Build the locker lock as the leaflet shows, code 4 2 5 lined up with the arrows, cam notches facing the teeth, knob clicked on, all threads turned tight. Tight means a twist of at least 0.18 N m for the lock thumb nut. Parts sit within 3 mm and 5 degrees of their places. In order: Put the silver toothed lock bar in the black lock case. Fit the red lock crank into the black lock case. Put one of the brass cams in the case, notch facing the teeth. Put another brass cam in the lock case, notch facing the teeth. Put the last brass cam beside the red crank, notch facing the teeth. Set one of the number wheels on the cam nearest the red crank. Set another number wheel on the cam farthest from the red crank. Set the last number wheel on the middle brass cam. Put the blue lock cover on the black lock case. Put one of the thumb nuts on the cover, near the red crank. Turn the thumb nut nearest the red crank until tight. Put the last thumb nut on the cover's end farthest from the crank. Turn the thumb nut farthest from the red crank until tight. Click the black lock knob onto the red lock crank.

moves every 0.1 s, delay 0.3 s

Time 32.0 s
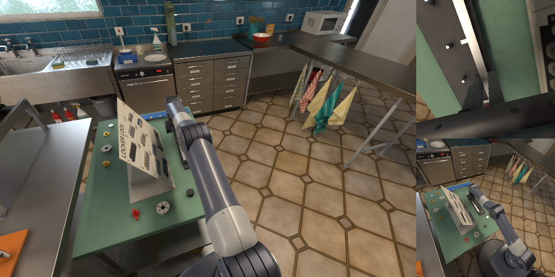C542 R460667434501600500405501467012e492595357

R501504499
hold
hold
hold
hold
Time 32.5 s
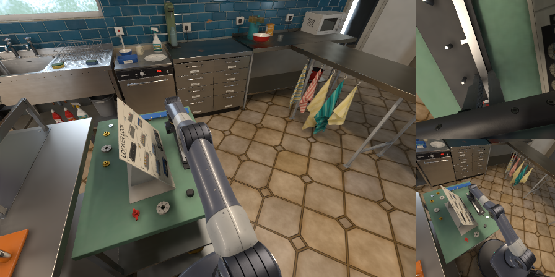C542 R460669434500600500405500468012e492595357

R501500499500500500510
R501500499500500500508
hold
hold
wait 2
R500492499
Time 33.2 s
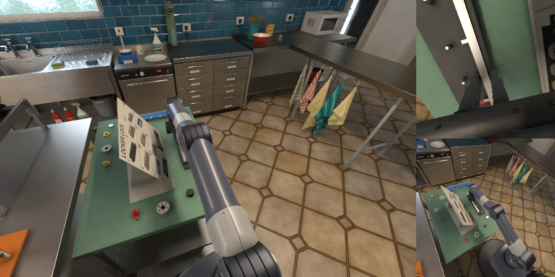C542 R460669434500600500405500468020e492595357

R501482498
R501469494501500500500
R502464486501500500519
R503472474
R505486463501500500500
R506490455
R506490450502501500500
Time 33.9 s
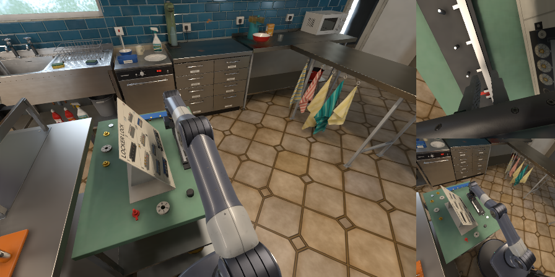C542 R461657431500600501405501468024e493585353

R506491448
R507491447501500500500
R507491448501500500500
R507491448
R507491448501501499500
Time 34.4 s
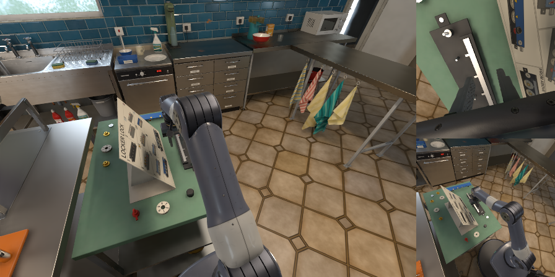C542 R463651407500600504405501468039e496557335

R506490447
R506490448501500500500
R507491449501500500500
R504491449501501500500
R499492448502502500500
